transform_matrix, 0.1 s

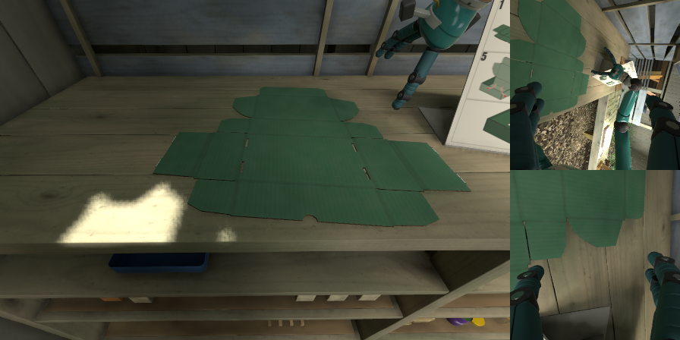R 665 -299 892, 42 16 -89, 91 -6 42, 126, tips 0 -75 146, 12 74 147, -12 74 147. L 582 118 1120, 19 -83 -53, 9 -52 85, 126, tips 0 75 145, 12 -74 147, -12 -74 147. Base. Head 0 42. Camera 192 0 1041, 74 0 -67, 0 -100 0
right matrix: -0.009 0.906 0.423 0.665 0.985 -0.064 0.159 -0.299 0.171 0.418 -0.892 0.892; gripper: 0.126; thumb: 0.000 -0.075 0.146; index: 0.012 0.074 0.147; middle: -0.012 0.074 0.147
left matrix: 0.977 0.094 0.192 0.582 0.212 -0.517 -0.829 0.118 0.022 0.851 -0.525 1.120; gripper: 0.126; thumb: 0.000 0.075 0.145; index: 0.012 -0.074 0.147; middle: -0.012 -0.074 0.147
base: 0.000 0.000 0.000
head: -0.001 0.734

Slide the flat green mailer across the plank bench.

right matrix: -0.009 0.906 0.423 0.665 0.985 -0.064 0.159 -0.299 0.171 0.418 -0.892 0.893
left matrix: 0.935 0.211 0.285 0.607 0.334 -0.251 -0.909 0.086 -0.120 0.945 -0.305 1.120
